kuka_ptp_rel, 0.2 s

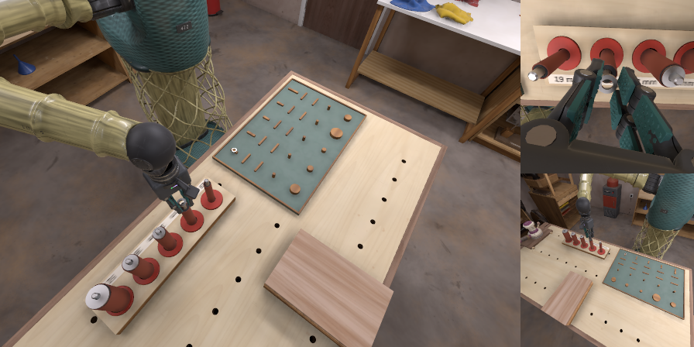R joints 118 55 57 103 -77 -77 -139, 740 -348 1086, 0 0 -100, 1 -100 0, 20. Torso joints 739. Base. Camera 1072 -382 1697, -37 35 -86, 63 78 4

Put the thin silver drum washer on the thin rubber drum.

PTP_REL {A1 -0.30, A2 -0.03, A3 -0.28, A4 0.04, A5 -0.25, A6 0.51, A7 0.05}
GRIP(0.0)
